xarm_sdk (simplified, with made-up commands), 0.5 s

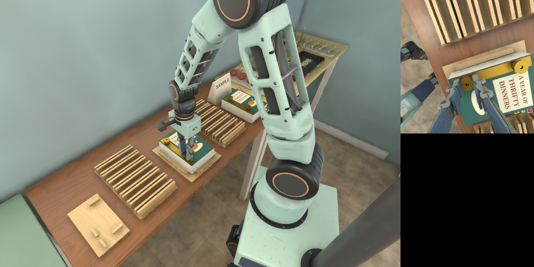R 363 -148 93, -1 -1 -100, 91 -41 0, 24. Base. Camera 122 378 744, 24 -68 -69, -93 -36 2
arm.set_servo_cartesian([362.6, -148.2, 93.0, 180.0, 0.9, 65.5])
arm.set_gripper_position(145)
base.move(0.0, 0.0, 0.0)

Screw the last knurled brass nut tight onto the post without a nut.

arm.set_servo_cartesian([362.9, -147.3, 91.9, 178.8, 0.0, 1.8])
arm.set_gripper_position(6)
base.move(0.0, -0.1, 0.0)
